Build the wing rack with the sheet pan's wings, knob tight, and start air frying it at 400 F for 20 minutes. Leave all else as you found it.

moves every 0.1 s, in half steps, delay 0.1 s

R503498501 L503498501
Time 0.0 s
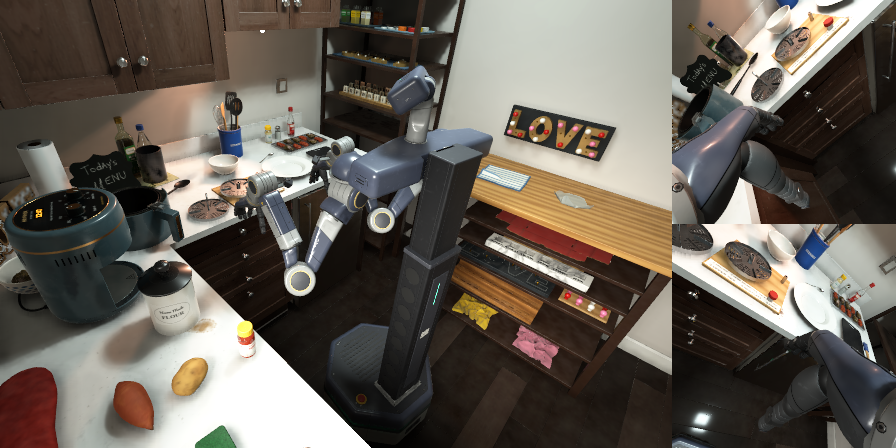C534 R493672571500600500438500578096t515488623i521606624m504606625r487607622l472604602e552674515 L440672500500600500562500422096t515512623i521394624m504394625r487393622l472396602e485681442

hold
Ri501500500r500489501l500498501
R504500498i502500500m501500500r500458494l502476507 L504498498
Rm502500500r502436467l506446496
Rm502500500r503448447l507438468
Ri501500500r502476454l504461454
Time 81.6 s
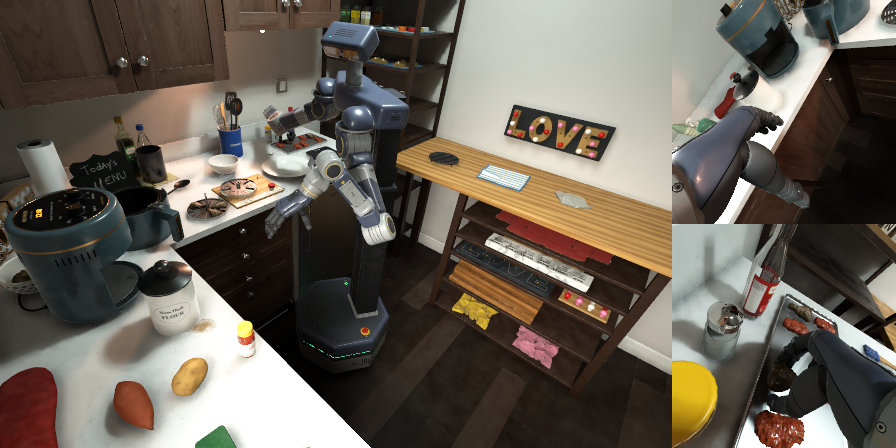C534 R432700765495599512576496565045t515516625i523576625m507575626r490540566l479539559e438640667 L475652465500600500597500526096t515512623i521394624m504394625r487393622l472396602e546661483

Ri500495500m500494500
Rt501500500i500495500m500499500
Rt500502500i500499500m500498499
Rt501507499i500499499m500496498r500500499l500500499
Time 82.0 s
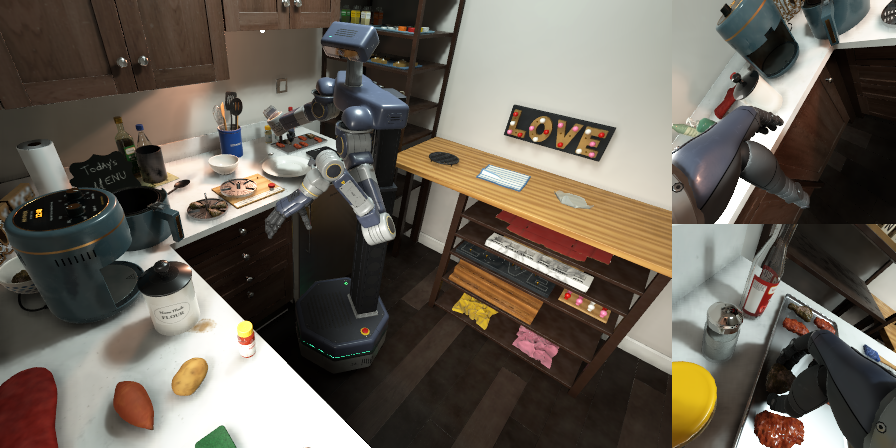C534 R432700766495599512576496565041t515516625i524571626m507571626r490540566l479539559e438640667 L475652465500600500597500526096t515512623i521394624m504394625r487393622l472396602e546661483

Rt501512498i500497499m500494498r500500497l500500497
Rm500495499l501500497
Ri499496500r500500497
Rm499495499r500500497l501501497
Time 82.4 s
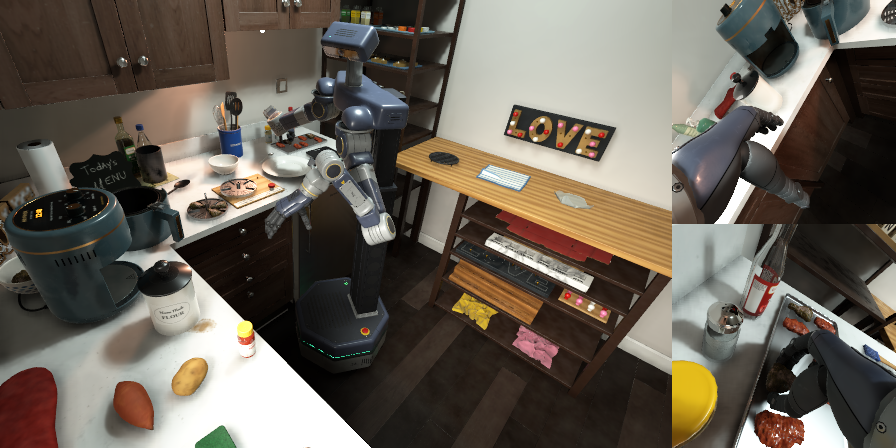C534 R432700765495599512576496565038t515518624i524571625m507570625r491540563l479539557e438640667 L475652465500600500597500526096t515512623i521394624m504394625r487393622l472396602e546661483

Ri499495499
Rr500500497
Rr499500497l500500498
R503500501
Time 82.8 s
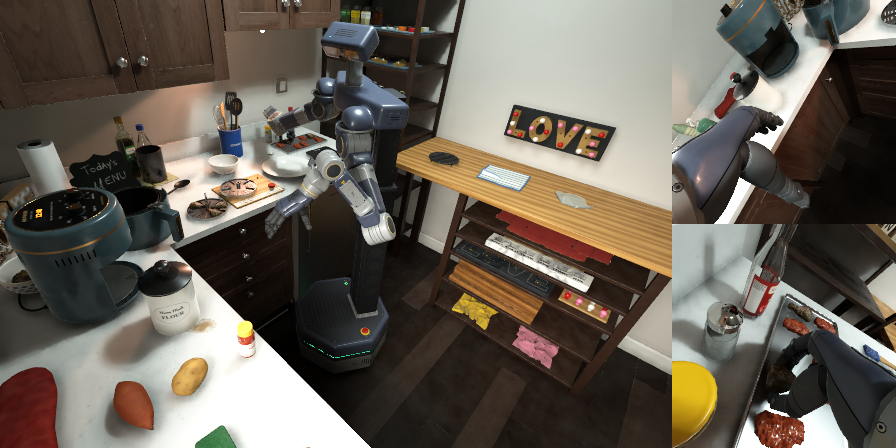C534 R432700766495599512576496565038t515518624i523571625m506570625r491540559l479540554e438640667 L475652465500600500597500526096t515512623i521394624m504394625r487393622l472396602e546661483

R503484501
R503460501t500510499r500501498l500501498e485480492
R502428499500498500500t499507499i500497499m500497499l500501499e476468485
R503406496500494500500r500502499e474464480
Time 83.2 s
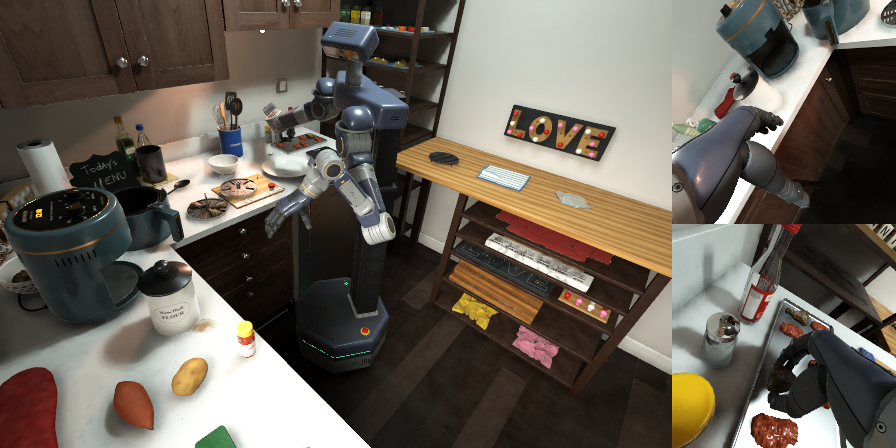C534 R432692766495599511576496565038t515518624i523571625m506570625r490541557l479541552e435637666 L475652465500600500597500526096t515512623i521394624m504394625r487393622l472396602e546661483

R498394483500488500500i500497500e470464469
R493396465500484500500e466468453
R485422433500482500500e464484424
R476456404500480500500e468502397
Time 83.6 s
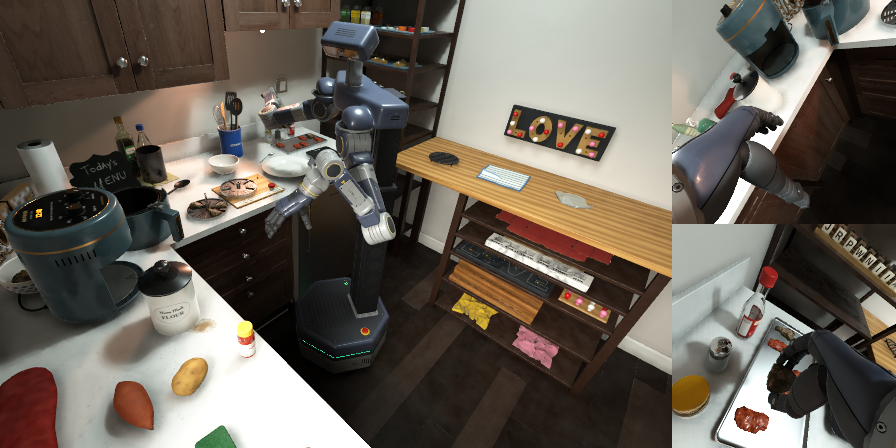C534 R430671758494599511568496573038t514518624i524571626m506570626r490542557l479541552e428630655 L475652465500600500597500526096t515512623i521394624m504394625r487393622l472396602e546661483

R471480391500476500500t500508499i500496499m500496499e479512384
R470494387500476500500t501509499m500495499l500501500e492518382
R471500386500476500500t501510499r500501499e504520384
R472502388499474498500i499496499l500501499e515520388
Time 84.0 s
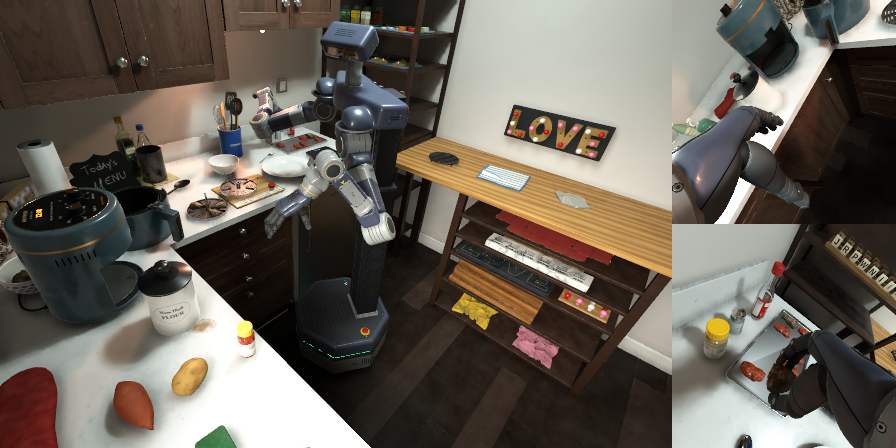C534 R422668732491599510553496585038t514518624i524571625m506570626r490542557l478541552e425634628 L475652465500600500597500526096t515512623i521394624m504394625r487393622l472396602e546661483

R470500389499472498500e523516390
R470500389498470501500m500495498e532516395
R470500389498470501500e541514399
R470500387499470498500e549512404
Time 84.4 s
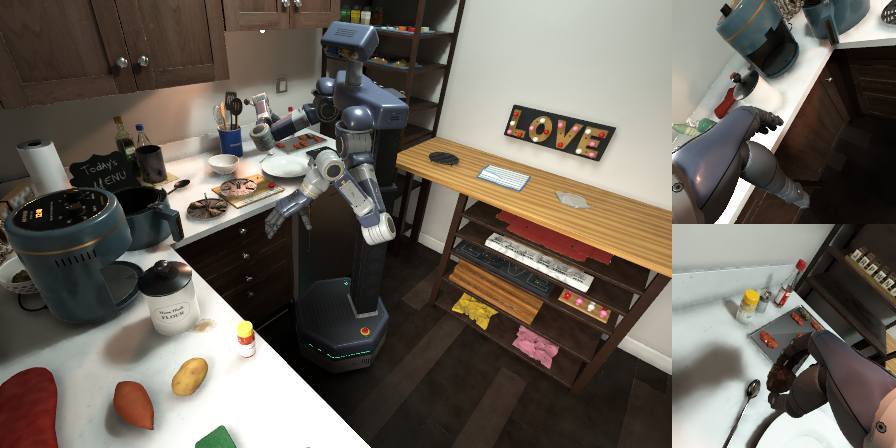C534 R415668707489599508532495594037t515518624i523571625m506570625r490543556l478542551e432638605 L475652465500600500597500526096t515512623i521394624m504394625r487393622l472396602e546661483

R470500387499468498500e555512412
R470500389498468501500e562512420
R470500389498466501500e565508427
R469500390499466498500t500508499m500496499e567508435
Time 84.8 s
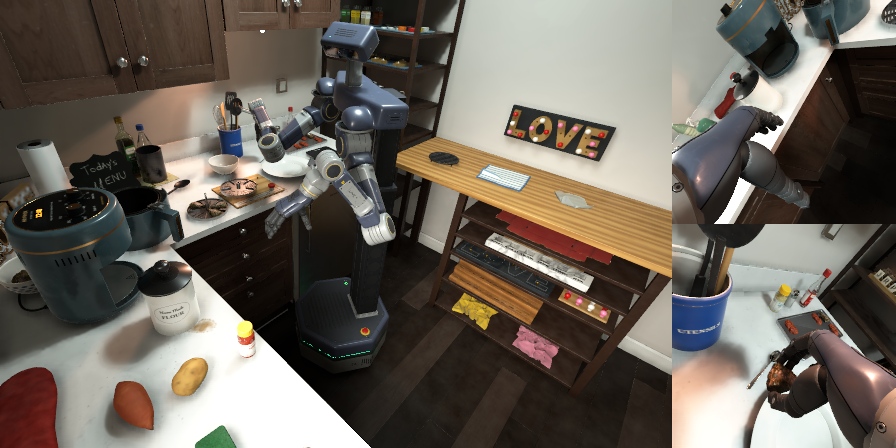C534 R407668682488599506508495600037t515518624i523571625m506570625r490543556l478542551e446641585 L475652464500600500597500526096t515512623i521394624m504394625r487393622l472396602e546661483

R469500390499466498500t500507499m500497499e569506443
R469498390498466501500l500500501e570504452
R469500390498466501500i500497499r500500501e567504460
R469500390498466501500t500507499l501499501e564504466
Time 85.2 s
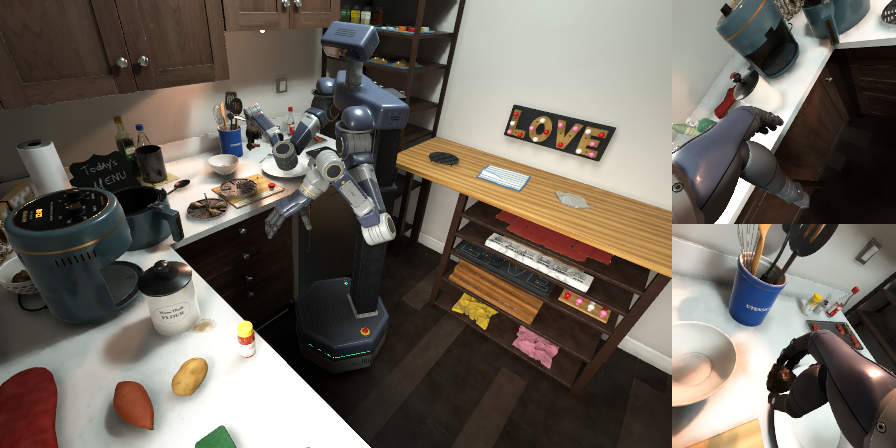C534 R400668656487599502481495598038t514518624i523571625m506570625r490543556l478542552e462642574 L475652464500600500597500526096t515512623i521394624m504394625r487393622l472396602e546661483

R469500390497466499500e556502473
R469500390499466498500e551498477
R470500392500468500500e546496480
R470498392498468501500e539496484
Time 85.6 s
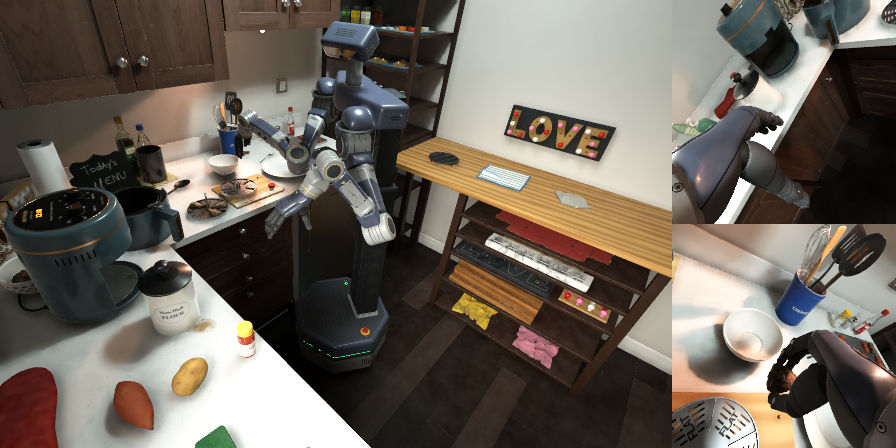C534 R392668631488599499457495590038t514518624i524571625m506570625r490543557l479541552e474642568 L475652464500600500597500526096t515512623i521394624m504394625r487393622l472396602e546661483

R467498391498468501500e530496489
R467498391498468501500e525494491
R469500390498470501500e519492492
R469500390500472500500e511488492
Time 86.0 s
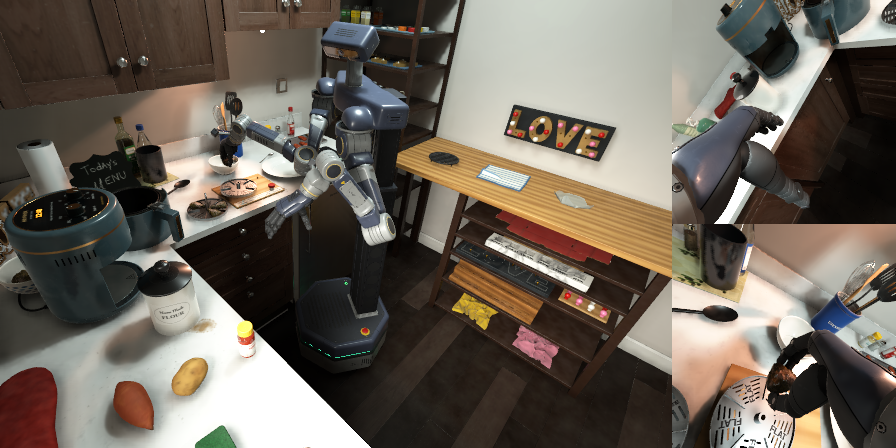C534 R384668606488599496436496577038t514518624i524571625m506570625r490543557l479541552e480641566 L475652464500600500597500526096t515512623i521394624m504394625r487393622l472396602e546661483

R470498392500472500500e505488493
R470498392498472501500e499486494
R469500390498474501500t500508499i499496500e490484494
R469498390498476501500t500509499m500496499e484482495
